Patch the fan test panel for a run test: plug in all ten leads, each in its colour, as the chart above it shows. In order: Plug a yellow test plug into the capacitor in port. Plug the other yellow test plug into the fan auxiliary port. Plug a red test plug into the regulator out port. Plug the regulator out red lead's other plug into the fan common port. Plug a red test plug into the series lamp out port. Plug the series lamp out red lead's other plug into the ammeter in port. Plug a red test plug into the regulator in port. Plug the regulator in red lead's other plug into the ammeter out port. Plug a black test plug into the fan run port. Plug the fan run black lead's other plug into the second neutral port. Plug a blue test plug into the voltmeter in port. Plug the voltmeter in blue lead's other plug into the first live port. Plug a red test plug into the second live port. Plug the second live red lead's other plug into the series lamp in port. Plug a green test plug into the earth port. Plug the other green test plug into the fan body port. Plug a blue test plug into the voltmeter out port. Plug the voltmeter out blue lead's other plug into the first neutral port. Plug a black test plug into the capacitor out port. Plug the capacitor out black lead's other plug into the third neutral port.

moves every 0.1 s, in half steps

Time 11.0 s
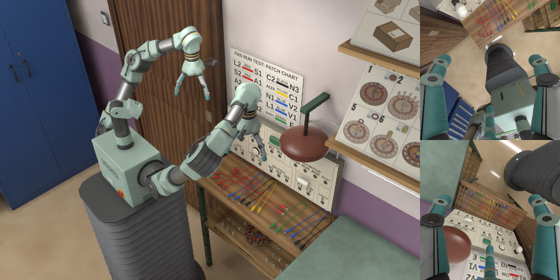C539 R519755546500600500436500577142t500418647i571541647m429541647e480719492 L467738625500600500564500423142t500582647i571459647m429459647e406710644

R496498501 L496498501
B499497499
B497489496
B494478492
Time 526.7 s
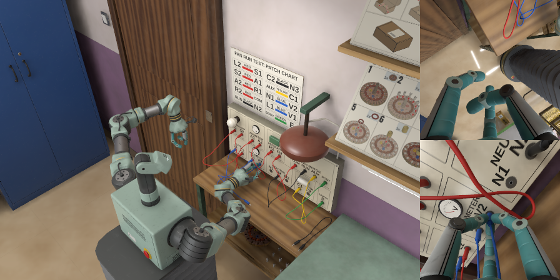C539 R533868640574500567500600500005t500489645i509505646m491505646e505845535 L440845664518597481565474429029t500471603i516491646m483490646e372789635

Rt500519489i475485481m524486482 L499496496
Rt500515492i480488486m519489487
hold
hold
R501496494t500508495i487493492m512493492
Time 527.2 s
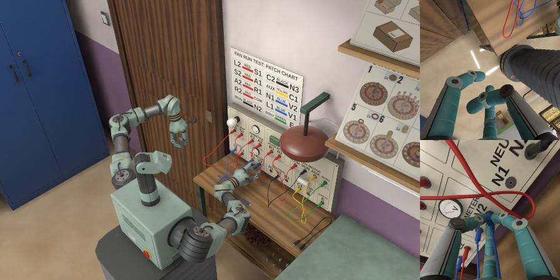C539 R533868640574500567500600500006t500488646i509505646m491505646e505845535 L440845664517597481565474429029t500471603i516491646m483490646e372789634

Rt500495499i503502498m497502498
Rt500485500i513508500m486508500
Rt500484501i515509501m485509501
Rm487507502
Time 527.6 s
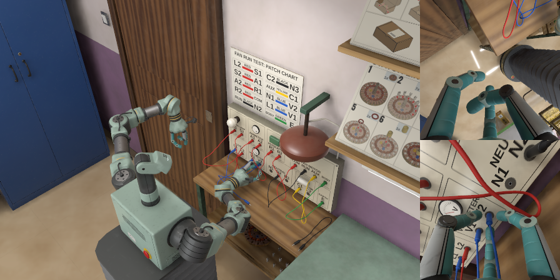C539 R533868640574500567500600500035t500473646i521512646m478512646e505845535 L440845664517597481565474429029t500471603i516491646m483490646e372789634

Rt500497501m495503501
R499496498i502501500
Rt500501500
hold
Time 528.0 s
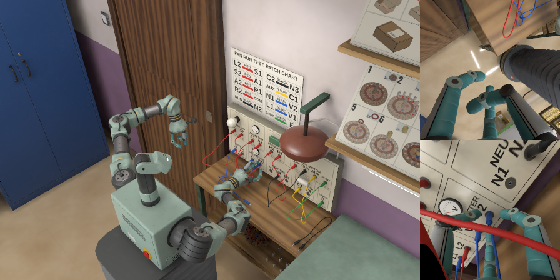C539 R533868640574500567500600500040t500472647i525514647m476514647e505845535 L440845664517597481565474429029t500471603i516491646m483490646e372789634

R502496499
hold
R500496497 L502496493
R495496491 L513500484497500497500
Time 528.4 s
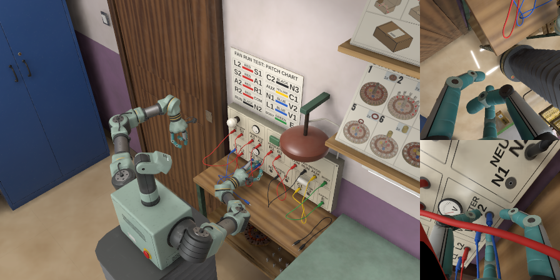C539 R533868640574500567500600500040t500472647i525514647m476514647e505845535 L440845664517597481565474429029t500471603i516491646m483490646e372789634

R485494482 L531504469493500495500
R468492464 L561512442490500491500
R449486448503498500500 L589518416488500489500
R433470426507494496500 L611522395487502487500
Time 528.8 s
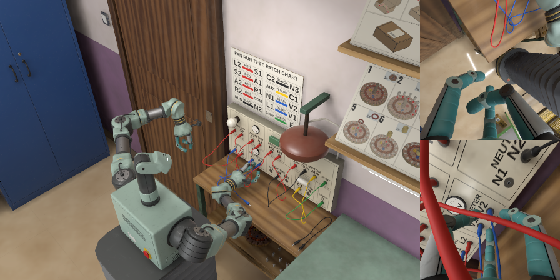C539 R528867636574500567500600500040t500472647i525514647m476514647e507848532 L449848656521595477564468430029t500471603i516491646m483490646e374791635

R425448406515488496500 L625524381487502487500
R431422388522476489500 L631526373488502489500
R442398377530462486500e605508395 L634528370491500492500
R457382370533452483500e630476387 L634528370
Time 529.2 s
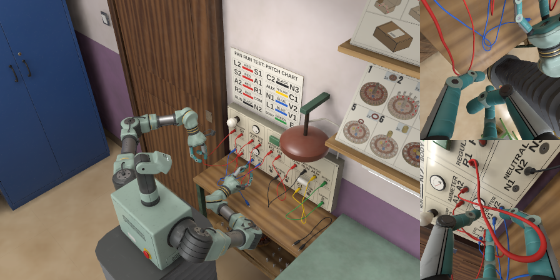C539 R518856620565489576504599511040t500472647i525514647m476514647e516854520 L469852638526592471562461431029t500471603i516491646m483490646e384795637

R470376367533444480500 L636528369499500498500
R488388360526440481500 L637528371505500503500
R507406351519438482500 L637528368512500508500
R532436341508436485500e641376323 L637526368519500513500
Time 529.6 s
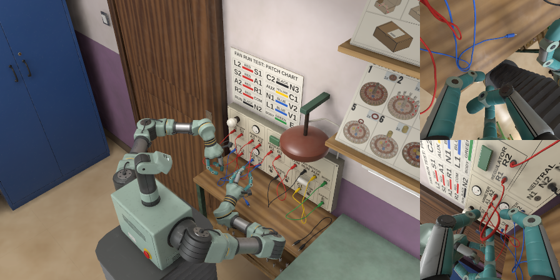C539 R516840601538474589507596525040t500472647i525514647m476514647e538845501 L490857620523593473563464431029t500471603i516491646m483490646e402798637

R553460332500436487500e627358299 L637528368524500519500
R567480327491436492500e603344279 L634532373529500523500
R574490329483438496500e569346276 L627542384532500526500
R567494349479446499500 L608562411533500527500
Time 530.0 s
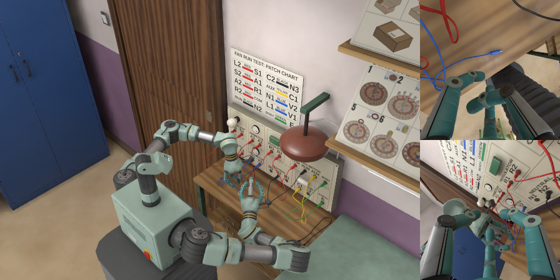C539 R525836577507475597503597525040t500472647i525514647m476514647e555824471 L509862602511598486566482427029t500471603i516491646m483490646e431796630

R556498376476456502500 L585582440533500527500
R536500418478470502500 L557586471530500524500
R521502454484482503500 L534578490527500520500
L515552503
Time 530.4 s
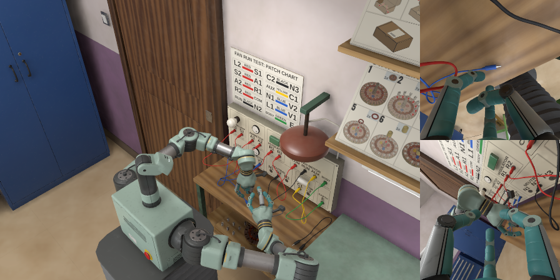C539 R531837564492485599499599515040t500472647i525514647m476514647e557811449 L519875597498600501567502426029t500471603i516491646m483490646e452799617

hold
hold
hold
hold
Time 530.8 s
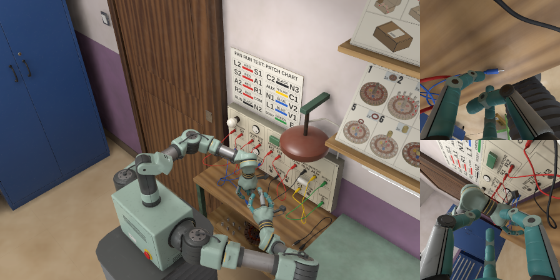C539 R531837563491486599498599514040t500472647i525514647m476514647e557810448 L519877598497600504567505426029t500471603i516491646m483490646e455800614

hold
R497496500
hold
R496496501 L496498501
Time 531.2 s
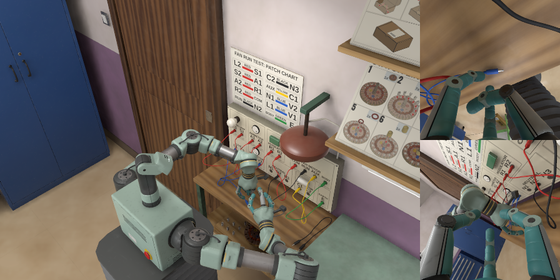C539 R531837563491486599498599514040t500472647i525514647m476514647e557810448 L519877598497600504567505426029t500471603i516491646m483490646e455800614

R494496502 L494500502
hold
hold
hold
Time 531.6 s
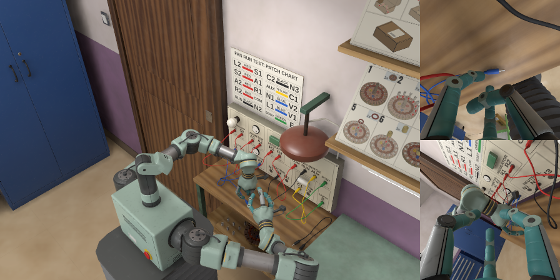C539 R531837563491486599498599514040t500472647i525514647m476514647e557810448 L519878598497600504567505426029t500471603i516491646m483490646e455800614

hold
hold
L498502494501510502500
L498510488501522502500
L501522479501540502500
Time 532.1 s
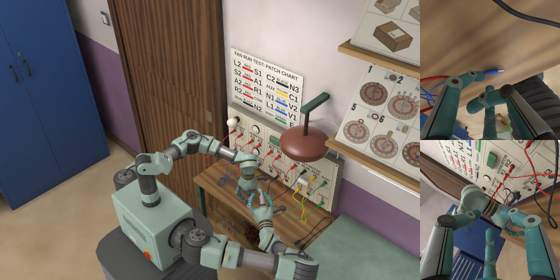C539 R531837563491486599498599514040t500472647i525514647m476514647e557810448 L519879598497600504562506422029t500471603i516491646m483490646e455800614

L501532473500554500500
L503540472500556500500
L502542475500548500500
L500536482500532500500
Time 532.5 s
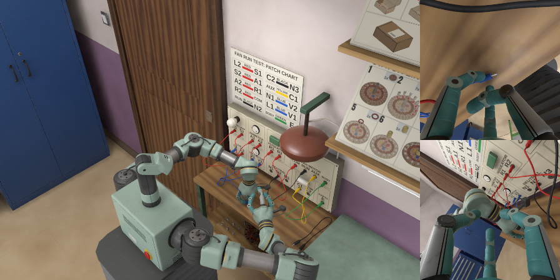C539 R531837563491486599498599514040t500472647i525514647m476514647e557810448 L520885594498600505540506408029t500471603i516491646m483490646e457803612

L501526489
L498516494
hold
Lm501501501
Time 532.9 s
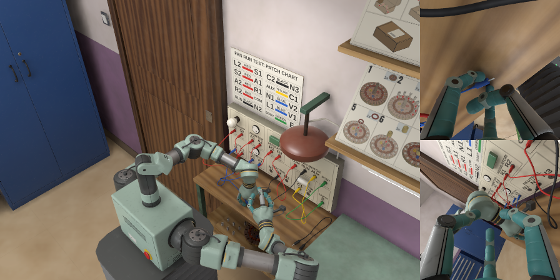C539 R531837563491486599498599514040t500472647i525514647m476514647e557810448 L520887593498600506535506406029t500471603i516490646m483490646e458805611

Li501500501
hold
Li501500501m501502501
Li493505501m508506501
Li485509493m514509493
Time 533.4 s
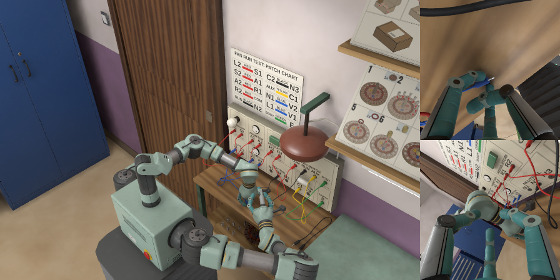C539 R530837563491486599498599514040t500472647i525514647m476514647e557810448 L520887593498600506535506406024t500471603i514492648m487492648e458804611

Li487508493m513508493
Li493503496m506503496
Li494499498m505499498
Li495499499
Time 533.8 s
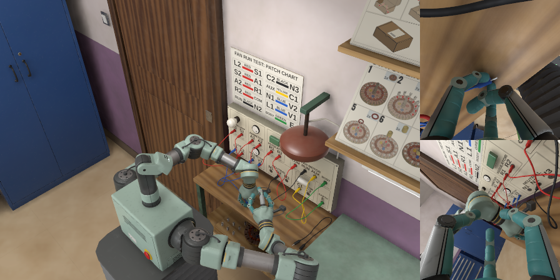C539 R531837563491486599498599514040t500472647i525514647m476514647e557810448 L520887593498600505535506406019t500471603i511496645m488496645e458805611

Lt500500499
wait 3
L496494501
L496482501500498500500
L493458501498492501500
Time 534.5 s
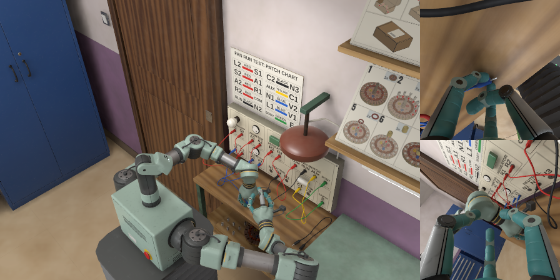C539 R531837563491486599498599514040t500472647i525514647m476514647e557810448 L520887592498600505535506406020t500471602i512496646m488496645e458805611

L490432500498482501500t500500501m507501497
L482410497494462502500m508503497
L475396495493444504500m509505496
L469394494491426505500t500501498m510505495
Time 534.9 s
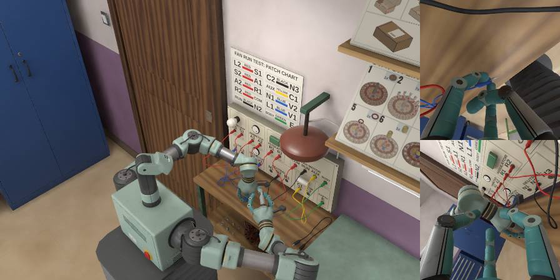C539 R531837563491486599498599514040t500472647i525514647m476514647e557810448 L518876592496600503548504412019t500471603i512496646m489497645e456798613

L468398496488414505500i493501497
L470410501488406502500
L474426509486404499500
L482440515486402493500
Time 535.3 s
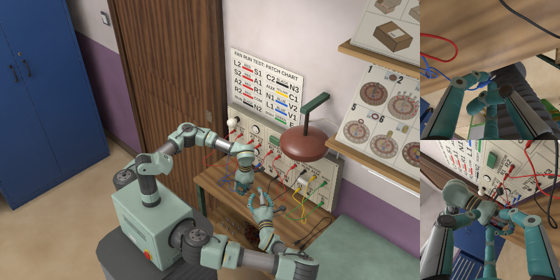C539 R531837563491486599498599514040t500472647i525514647m476514647e557810448 L514862592496600495581501442018t500472601i513496646m490499644e451792617

L487452521487402490500
R493496504 L489460525487402487500
R489496509 L490462526489402486500
R483496520 L490464526489402486500
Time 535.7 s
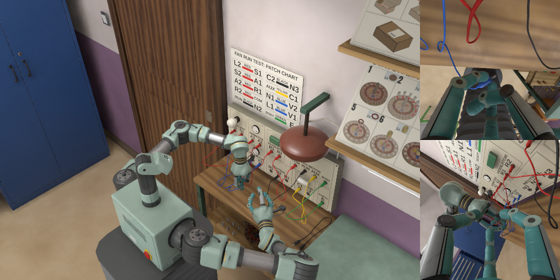C539 R530837564491486599498599514040t500472647i525514647m476514647e557810448 L513856595505599489599494488018t500472601i513496646m490499644e443793623

R476496533 L490462526489402486500
R469496544 L490464526487402487500
R462494552e508510569 L492464525489404486500
R459494557e509506573 L492464525489404486500
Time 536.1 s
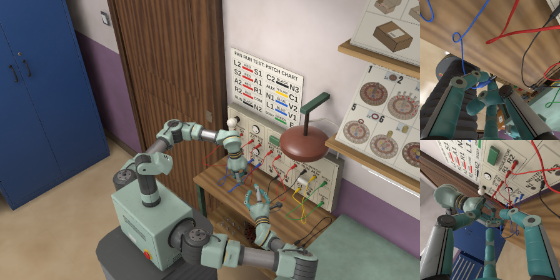C539 R527837569491486599498599514040t500472647i525514647m476514647e558811455 L513851599518598489592488538018t500472601i513496646m490499644e435794627

R458494559 L492464525489402486500
R458494559 L491464523489402486500
R458494559 L491464523489402486500
R458494559 L492464522489402486500
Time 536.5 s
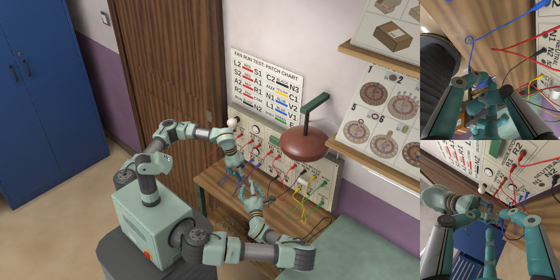C539 R521836578491486599498599514040t500472647i525514647m476514647e558813466 L512846603528596495561486578018t500472601i513496646m490499644e430796630

R459496560 L494464524487402485500
R463502562 L494464521489406486500
R467510564e490516579 L495466519489412486500
R474520566 L496472517491430489500
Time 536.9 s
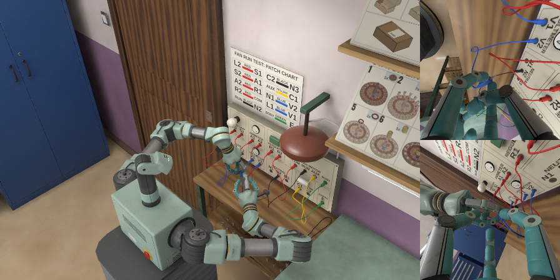C539 R515836587491486599499599514040t500472647i525514647m476514647e557816476 L512841607535594505517488598018t500473601i513496646m490499644e427796631

R480526566 L497478513494448492500
R488528557 L496486508496468495500
R491522546 L497492503
hold
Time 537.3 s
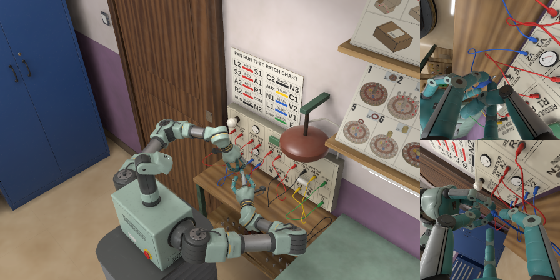C539 R513841596491486599499599514040t500472647i525514647m476514647e555819486 L511839609536593511494491599018t500472601i513496646m490499644e427796631

hold
hold
hold
hold
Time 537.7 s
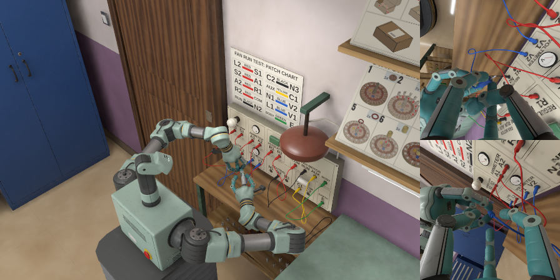C539 R513842598491486599498599514040t500472647i525514647m476514647e554820488 L511838609536593511493491599018t500472601i513496646m490499644e427796631

hold
R499498498
hold
R500500497 L500496497
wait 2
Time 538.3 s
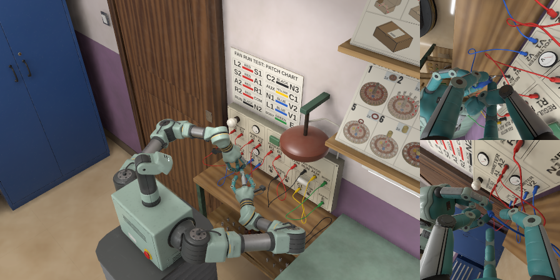C539 R513842598491486599498599514040t500472647i525514647m476514647e554820487 L512838608536593511493491599018t500472601i513496646m490499644e427796631

hold
hold
R498496501503494497500t500505500i496498500m504497500
R499496506503490495500
R503494513506480492500t500505500i496497500m505497500
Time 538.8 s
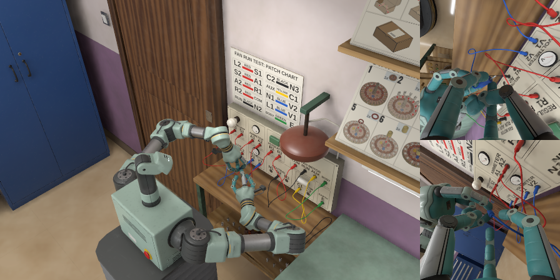C539 R513842598489485598499599515034t500476647i522513647m478512647e554820487 L512838608536593511493491599018t500473601i513496646m490499644e428796631

R507496518507472489500t500505500i496497500m505498500
R507496521508468488500t500505500i496497500m505498500e501476520
R507498521507466486500t500505500i496498500m505497500
R506498516505472488500t500505500i495498500m505497500
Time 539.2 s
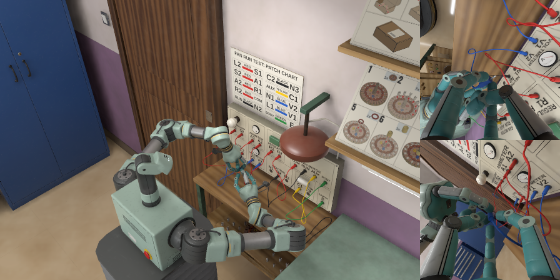C539 R514841601474482595502598519022t500482647i518510647m484510647e554817489 L512838608536593511493491599018t500472601i513496646m490499644e428796631

R502498512504480492500t500505500i495498500m505497500
Rt500505500i495497500m505497500 L496498498
Rt500505500i496497500m505497500
Rt500505500i495497500m505497500
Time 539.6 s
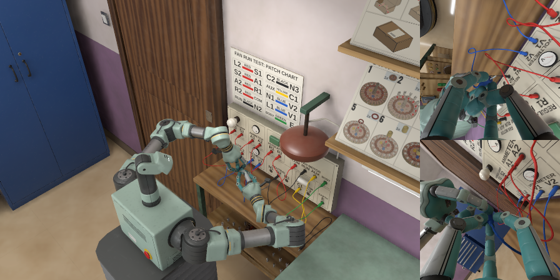C539 R514842603466482592504598521010t500488647i513507647m489506647e554815492 L512838608536593511493491599018t500472601i513496646m490500644e427796631

Rt500501499i499499499m502499499
Rt500509495i488493493m512493492
Rt500517489i478487484m522487483
Rt500523485i472484478m528484477
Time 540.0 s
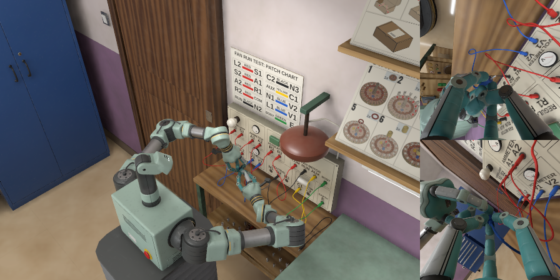C539 R514841603465482592504598521006t500489646i511506646m491505646e554815492 L511838608536593511493491599018t500472601i513496646m490500644e427796631

Rt500522486
hold
Rm527484479
Rt500516491i479488485m521488485
Rt500515492i480489487m519489487
Lt500499502i506496500m493496500
Li508495499m492495499
